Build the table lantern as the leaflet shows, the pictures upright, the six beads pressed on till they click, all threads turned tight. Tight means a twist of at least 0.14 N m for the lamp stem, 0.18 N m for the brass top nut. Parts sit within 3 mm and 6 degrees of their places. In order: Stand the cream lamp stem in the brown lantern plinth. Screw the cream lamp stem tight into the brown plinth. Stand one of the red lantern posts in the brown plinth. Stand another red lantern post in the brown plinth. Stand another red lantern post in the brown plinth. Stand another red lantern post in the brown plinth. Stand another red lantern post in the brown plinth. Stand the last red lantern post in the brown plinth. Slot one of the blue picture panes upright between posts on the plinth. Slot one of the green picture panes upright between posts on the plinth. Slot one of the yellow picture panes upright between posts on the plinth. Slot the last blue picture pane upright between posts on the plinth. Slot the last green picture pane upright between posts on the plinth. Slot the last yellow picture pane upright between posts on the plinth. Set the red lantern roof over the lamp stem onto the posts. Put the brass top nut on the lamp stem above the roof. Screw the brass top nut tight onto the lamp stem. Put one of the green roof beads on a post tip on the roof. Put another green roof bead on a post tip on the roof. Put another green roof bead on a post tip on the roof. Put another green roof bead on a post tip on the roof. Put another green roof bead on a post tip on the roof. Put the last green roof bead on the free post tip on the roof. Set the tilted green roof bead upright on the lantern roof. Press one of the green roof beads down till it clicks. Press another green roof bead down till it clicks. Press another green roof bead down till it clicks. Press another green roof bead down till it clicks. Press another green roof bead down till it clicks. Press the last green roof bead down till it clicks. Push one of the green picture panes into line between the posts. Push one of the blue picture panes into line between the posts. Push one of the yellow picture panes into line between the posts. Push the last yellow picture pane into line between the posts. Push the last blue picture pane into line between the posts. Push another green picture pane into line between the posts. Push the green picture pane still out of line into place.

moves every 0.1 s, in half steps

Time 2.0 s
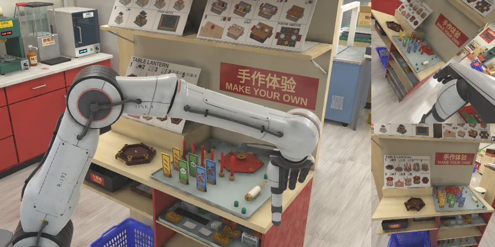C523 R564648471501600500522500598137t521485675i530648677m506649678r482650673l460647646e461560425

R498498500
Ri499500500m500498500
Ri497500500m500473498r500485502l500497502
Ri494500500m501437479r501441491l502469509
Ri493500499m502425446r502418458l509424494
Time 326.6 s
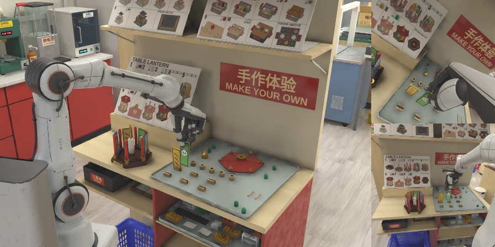C523 R499665597501600501562499579000t521556676i534577678m509577678r486560580l469559572e413573496

R411468532502500498500
R408468534502502498500
R408470534502502498500
R406470535502500498500
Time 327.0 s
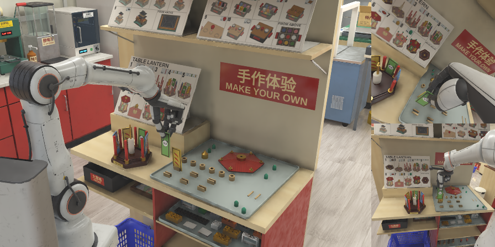C523 R479658604503600503563496578000t521556676i534577678m509577678r486560580l469559572e408574488

R406468535504500501500
R408468536504500501500
R408470536502500500500
R408470534502502500500
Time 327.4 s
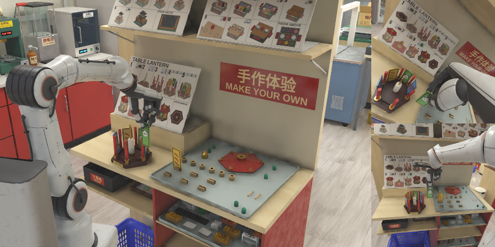C523 R458651612505600505563493577000t521556676i534577678m509577678r486560580l469559572e409574483

R408470534502502500500
R408470536502500500500
R414476533502500500500
R432490526502500500500
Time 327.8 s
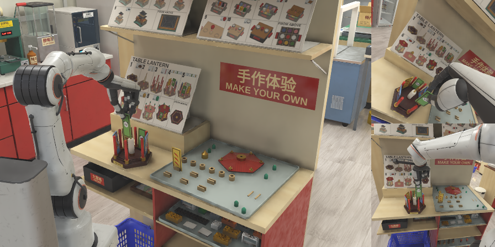C523 R438645620507600507564490576000t521556676i534577678m509577678r486560580l469559572e412574484

R450512519
R474546509502498502500
R494578501
R500592498
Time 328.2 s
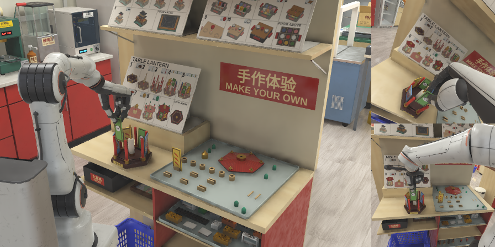C523 R431654623507599508564490576000t521556676i534577678m509577678r486560580l469559572e413574488

R502588498
R503566496
R503542496
R501522496
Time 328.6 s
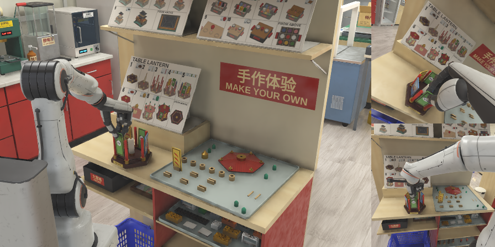C523 R431669623506600508563490577000t521556676i534577678m509577678r486560580l469559572e413573492

R500510498
hold
hold
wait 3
R504498499
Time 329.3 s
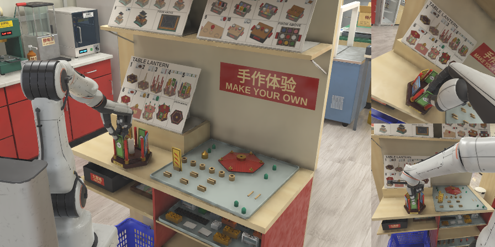C523 R431671623506599508563490577000t521556676i534577678m509577678r486560580l469559572e413573493

hold
hold
hold
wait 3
R500500498500502498500
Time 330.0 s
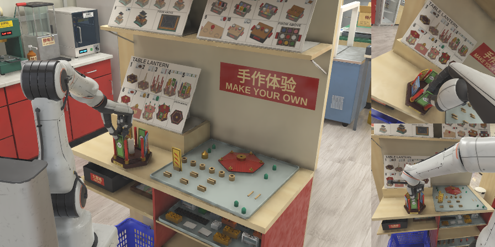C523 R432671623506599508564490576000t521556676i534577678m509577678r486560580l469559572e413573493

R500500498502502498500
R498502498502500498500
R498502498502500498500
R498504500
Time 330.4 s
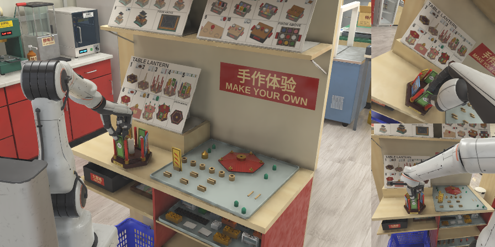C523 R431671623507599510564488576000t521556676i534577678m509577678r486560580l469559572e413573492

R500508500
R502510498
R500508498502500498500
R499504496
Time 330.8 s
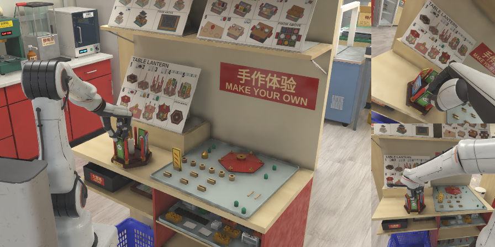C523 R431674623508599511564487576000t521556676i534577678m509577678r486560580l469559572e413573493

R499504496502500498500
R499502496502500498500
R499502496502500498500
R499502496502500498500
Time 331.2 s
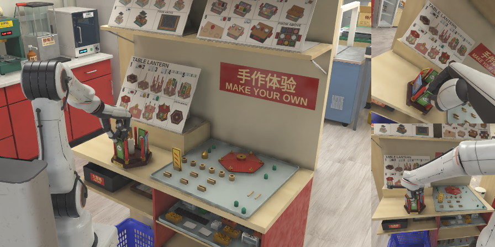C523 R431674622509599512564485575000t521556676i534577678m509577678r486560580l469559572e413573492

R499504496503500496500t502508498i498495498r499501499
R499506496
R500508498
R500506498
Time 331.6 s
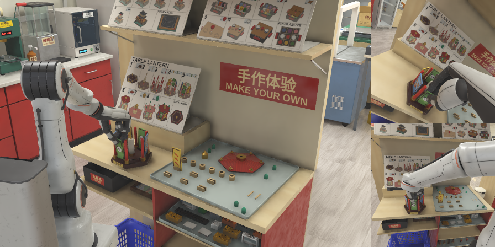C523 R431676622511599513564483575000t521556677i533576678m509577678r485561579l469559572e413573492

R500498498
hold
R502500500
hold
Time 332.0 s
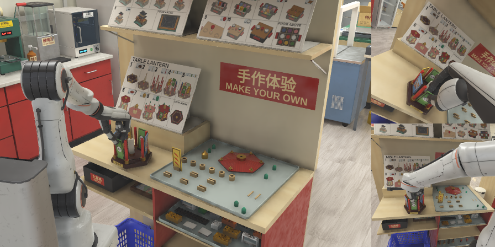C523 R431675622511599513564483575000t521556677i533576678m509577678r485561579l469559572e413573492

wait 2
Ri500496498
Rt501503499i500498499m500498499
Rt500499500i499500500m500501500l500500501
Rt500499500i499501500l500500501
Rt500498500i500502500m500502500l501500500
Rt500498500i500502500m500502500l501500500
Rt500496500i500504500m500504500
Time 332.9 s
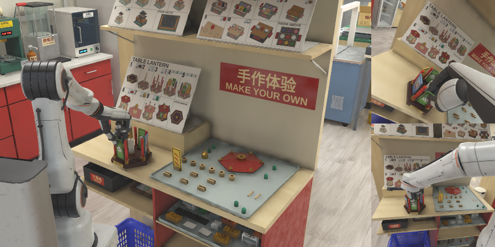C523 R431676622511599513564483575005t521553677i533579678m509579678r485561579l469559572e413573492

Ri500505500m500504500r501497504l501497504
Rr501497509l500498503
Rr500497509l501498507
Ri501500500r500499503l501499505
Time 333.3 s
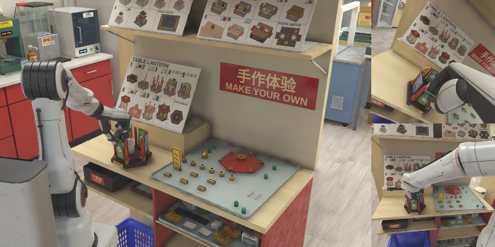C523 R431676622511599513564483575012t521550677i533584678m509583678r486557588l469557577e413573492

Rr500500503
Rr500500503l500500502
Rl500500502
Rr500500503l501500502
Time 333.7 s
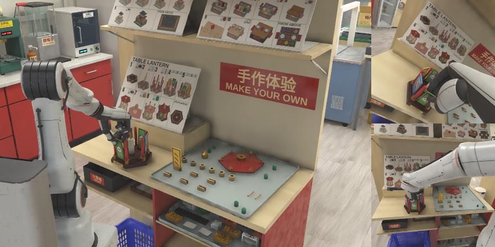C523 R431676622511599513564483575012t521550677i534583678m509583678r486557592l469556582e413573492

Rr500500503l501500502
R500494498l501500502
R500488498l500500502
R500484500
R500482500t500499500m500501500
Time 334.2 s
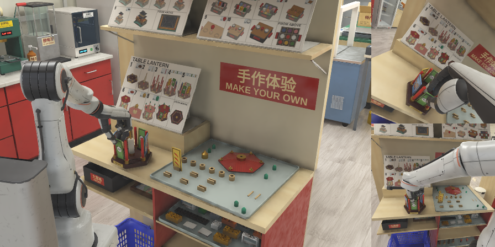C523 R430674622511599513564483575012t521550677i534583678m509583678r486557594l470556584e413573491

R505474495t500498500i500501500
R511466486
R526472468500498502500
R544484447497498504500
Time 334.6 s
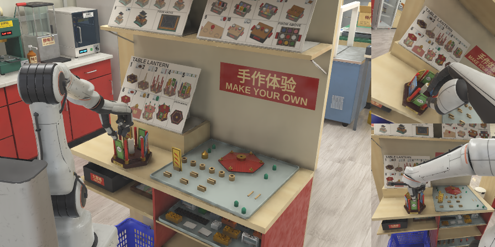C523 R433668618510599513563483576015t521548677i534584678m509584678r486557594l470556585e413574485

R558488431495500505500
R563488424495500503500
R571488428493498503500
R579488436493498505500
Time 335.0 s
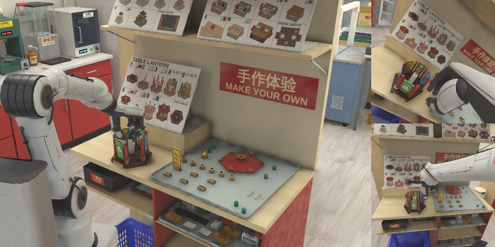C523 R447665603507599510563488577015t521548677i534584678m509584678r486557594l470556585e408577470

R589488458493500505500
R597488480491500502500
R601488505491498502500
R600488523493498503500
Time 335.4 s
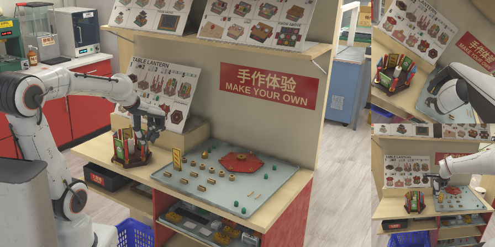C523 R467663597503600505562494578015t521548677i534584678m509584678r486557594l470556585e403576476

R597490537493500503500
R592492544496500501500
R580508539496498501500
R565526531
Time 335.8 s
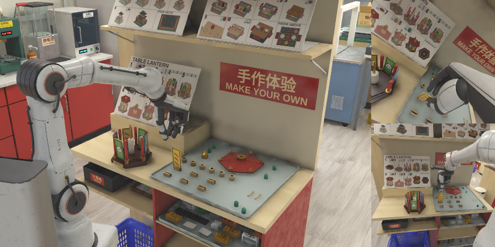C523 R487662605499600500561500579015t521548677i534584678m509584678r486557594l470556585e413573495

R537538519
R513536508500500498500
R500526502
R498512500
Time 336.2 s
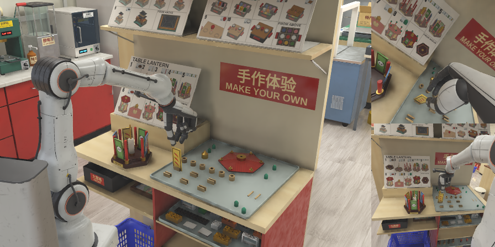C523 R493669608499600500561501579015t521548677i534584678m509584678r486557594l470556585e417574501

R498504500
hold
hold
hold
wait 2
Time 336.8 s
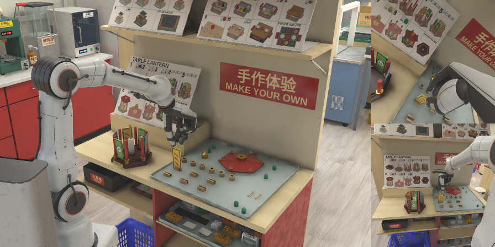C523 R492670608500600500561500579015t521548677i534584678m509584678r486557594l470556585e417574501

hold
R498498500
hold
hold
R498518498
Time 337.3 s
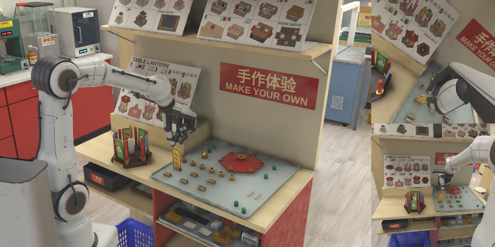C523 R492670608500600500561500579015t521548677i534584678m509584678r486557594l470556585e417574501

R498536498
R498542498
R500534498
R500520498
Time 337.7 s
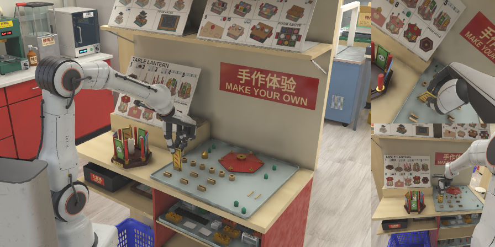C523 R492679608500600500561501579015t521548677i534584678m509584678r486557594l470556585e419574503

R500506498
hold
Rt500503500i500497500m500496500
Rt500506500i500495500m500494500
Ri500495500m500494500
